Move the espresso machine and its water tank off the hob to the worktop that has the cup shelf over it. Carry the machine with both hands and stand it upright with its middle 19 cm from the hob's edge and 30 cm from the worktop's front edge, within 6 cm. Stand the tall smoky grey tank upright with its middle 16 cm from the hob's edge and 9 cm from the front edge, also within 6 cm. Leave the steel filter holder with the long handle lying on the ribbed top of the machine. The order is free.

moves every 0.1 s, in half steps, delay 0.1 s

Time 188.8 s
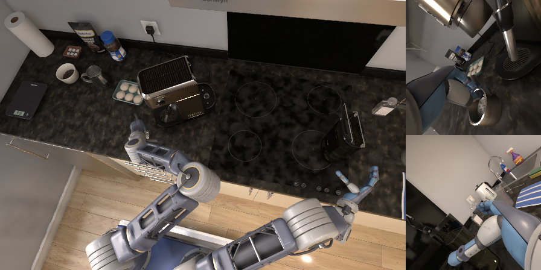C568 R606730294491486599600500509081t513478597i517600598m504601598r490602595e543669248 L403752354491596526529528408000t511471603i517464603m503461605r490462603e474680278

L478422482500528500500
L473410478500534500500e448416508
L470402475500536500500t508465479m502515489e437408504
L470398475499536498500e435412498
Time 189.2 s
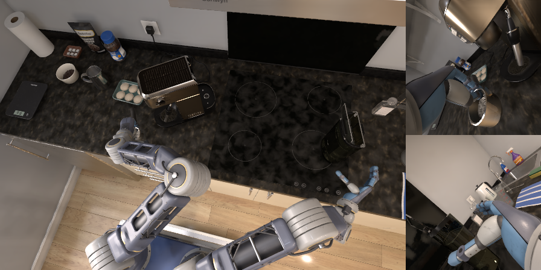C568 R606730294491486599600500509081t513478597i517600598m504601598r490602595e543669248 L399736351497596528510528404000t511471603i517464603m503461605r490462602e466666280

L472398477499538498500
L472398477500538500500
L472398477500536500500
L472398477500536500500
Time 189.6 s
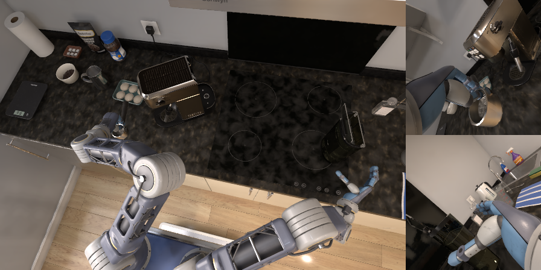C568 R606730294491486599600500509081t513478597i517600598m504601598r490602595e543669248 L394715346505596527483527405000t512471603i517464603m503462605r490462602e452648278

L473400478500538500500e438448485
L482410486500538500500m502516488e444460490
L493420498500536500500e449468494
L509434511502536499500e459478499
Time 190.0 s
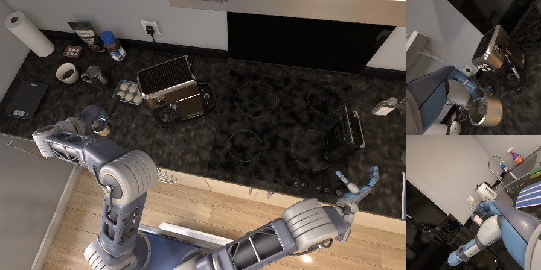C568 R606730294491486599600500509081t513478597i517600598m504601598r490602595e543669248 L389694342512596524457527414000t512471603i517464603m503462605r490462602e439636274

L523450523502536499500
L541468539500538500500
L553480552500538500500
L564492562500536500500e492526542
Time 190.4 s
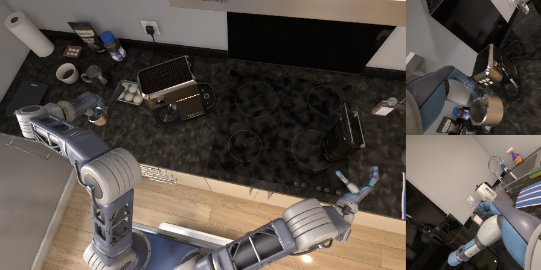C568 R606730294491486599600500509081t513478597i517600598m504601598r490602595e543669248 L394683347518596520435527429000t512471603i517464603m504462604r490462602e431633275

L570498570502536499500e495536549
L574500572502536499500e491540553
L573500570500536500500
L573502570500536500500e473536549
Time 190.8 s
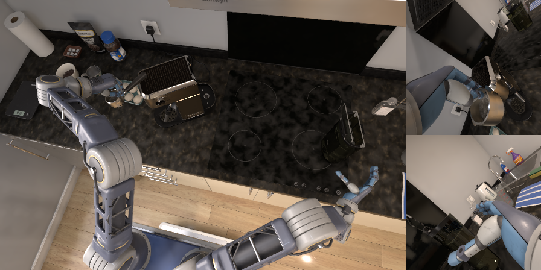C568 R606730295491486599600500509081t513478597i517600598m504601598r490602595e543670248 L407683360523596515420527447000t512471603i517463604m504463604r490462602e430640285

L570504567502534499500
L561506559502530499500
L552510551502526499500
L540514538502520499500
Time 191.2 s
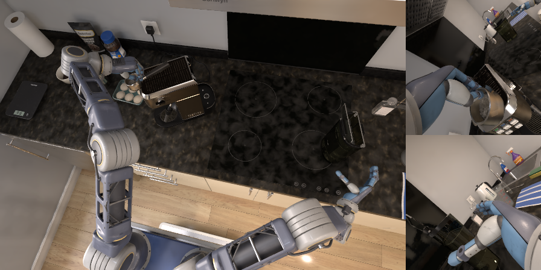C568 R606730294491486599600500509081t513478597i517600598m504601598r490602595e543669248 L424684376526596507408527472000t512471603i517463604m504463604r490462602e424649297

L529518528502514499500
L518518516502510499500
L508518507
L501514502t507465480i496523484m502516487
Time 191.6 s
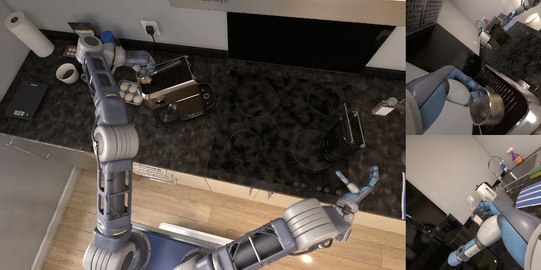C568 R606730295491486599600500509081t513478597i517600598m504601598r490602595e543669248 L431689383527596504405527483000t512471603i517463604m504463604r490462602e420658304

L500510500
L499506498
L498504497
hold
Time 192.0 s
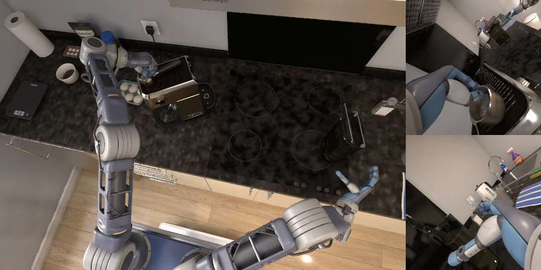C568 R606730294491486599600500509081t513478597i517600598m504601598r490602595e543669248 L432691384527596505405527484000t513471603i518463604m504463603r490462602e420659304

hold
L499502498t504472487i497519488m501511492
Lt501490497i499507497m500504498
Lt500501500i500499500m500499500r500499500
